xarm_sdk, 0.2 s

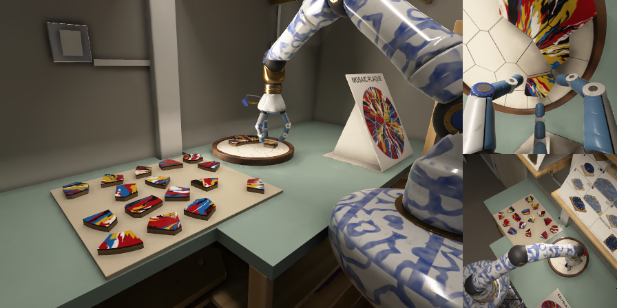R 593 -186 52, 2 -2 -100, -1 -100 2, 62, tips 0 -39 147, 34 19 147, -34 20 147. Base. Camera 28 541 294, 68 -66 -32, -69 -72 1
arm.set_servo_cartesian([593.5, -186.2, 51.7, 179.0, -1.0, -0.7])
arm.set_gripper_position(373)
arm.move_thumb(0.0, -39.2, 146.8)
arm.move_index(33.9, 19.1, 146.6)
arm.move_middle(-34.0, 19.8, 146.9)
base.move(0.0, 0.0, 0.0)

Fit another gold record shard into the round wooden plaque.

arm.set_servo_cartesian([587.3, -177.2, 57.0, 179.9, 0.4, 1.3])
arm.set_gripper_position(334)
arm.move_thumb(0.0, -35.2, 145.8)
arm.move_index(29.4, 16.6, 145.5)
arm.move_middle(-29.0, 16.8, 145.9)
